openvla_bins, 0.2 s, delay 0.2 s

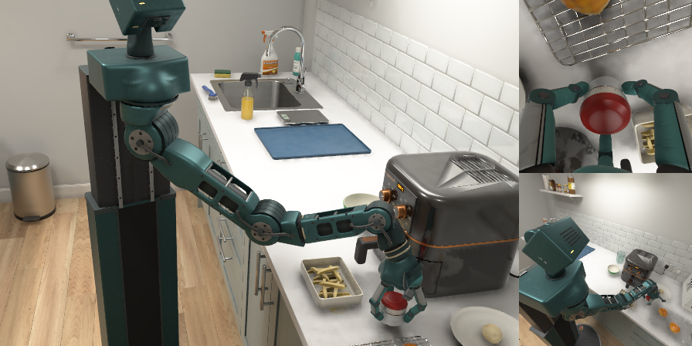R 315 326 1255, -5 90 44, -83 -28 47, 55, tips 0 -36 152, 31 18 152, -32 18 152. Base. Camera 878, 5 -90 -44

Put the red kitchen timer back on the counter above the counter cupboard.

114 115 136 128 128 128 70 128 128 128 128 128 128 128 128 128 128 128 128
